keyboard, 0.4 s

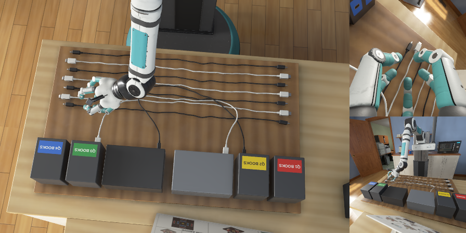R -278 1322 498, -72 69 6, 29 22 93, 45, tips 0 -31 147, 29 -9 147, 18 25 146, -18 25 146, -30 -10 147. Base. Camera 1412, 0 95 31, 100 0 0

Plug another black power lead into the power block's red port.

> a5 f6
